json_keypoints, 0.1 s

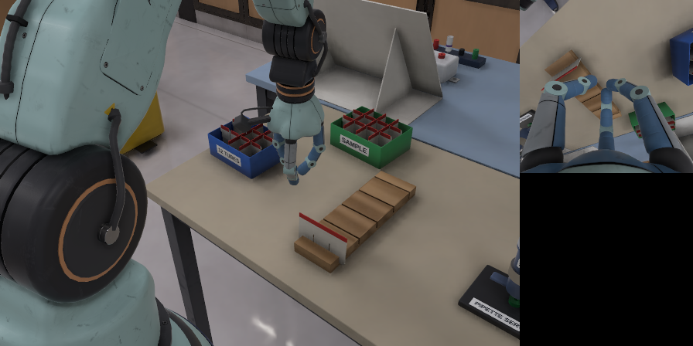R 432 131 119, 2 3 -100, 87 49 3, 12, tips 0 -24 146, 8 4 147, -7 4 146. Camera -101 -343 644, 55 59 -60, 70 -72 -6
{"arm": {"points": [429.5, 127.8, 238.8, 418.5, 123.5, 118.3, 446.2, 138.9, 119.4], "thumb": [0.0, -24.2, 146.5], "index": [7.8, 4.1, 147.2], "middle": [-7.4, 4.4, 146.2]}}

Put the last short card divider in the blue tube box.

{"arm": {"points": [415.8, 90.9, 237.8, 403.5, 87.4, 117.5, 432.6, 98.1, 118.2], "index": [7.4, 4.1, 147.0], "middle": [-6.8, 4.0, 146.3]}}
